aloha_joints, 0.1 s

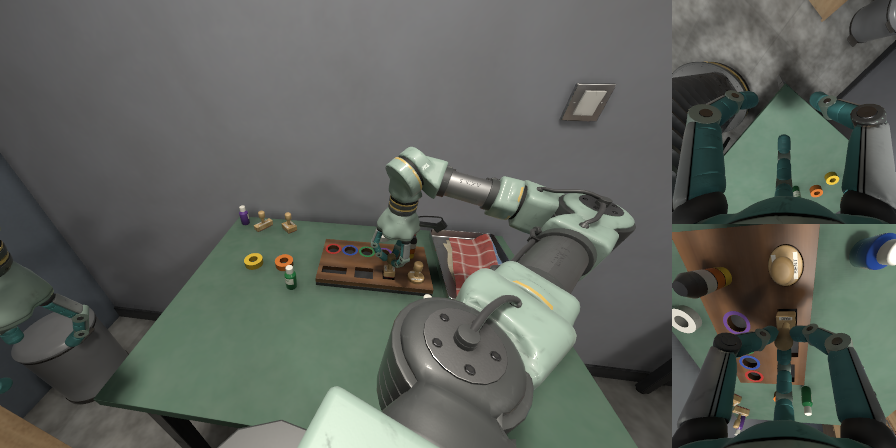R joints 94 118 -87 122 -130 115 67, 190 -578 92, 5 -6 -100, 19 98 -5, 16, tips 0 -16 146, 14 8 146, -13 8 146. L joints 106 1 -93 76 -124 118 39, 532 -41 183, 16 13 -98, 98 6 17, 67, tips 0 41 146, 36 -21 147, -36 -21 146. Torso joints 259. Base. Head -60 34. Camera 68 -80 533, 41 -71 -57, -87 -50 0
[1.851, 0.011, -1.630, 1.324, -2.168, 2.056, 0.676, 0.47, 0.000, 0.041, 0.146, 0.036, -0.021, 0.147, -0.036, -0.021, 0.146, 1.634, 2.052, -1.512, 2.136, -2.265, 2.004, 1.171, 0.11, 0.000, -0.016, 0.146, 0.014, 0.008, 0.146, -0.013, 0.008, 0.146, 0.259, 0.000, 0.000, 0.000, -1.052, 0.601]

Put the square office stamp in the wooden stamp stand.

[1.851, 0.012, -1.630, 1.324, -2.168, 2.056, 0.676, 0.47, 0.000, 0.042, 0.146, 0.036, -0.021, 0.147, -0.036, -0.021, 0.146, 1.635, 2.052, -1.517, 2.138, -2.264, 2.002, 1.175, 0.01, 0.000, -0.006, 0.142, 0.001, 0.002, 0.140, -0.001, 0.002, 0.140, 0.259, 0.000, 0.000, 0.000, -1.052, 0.601]
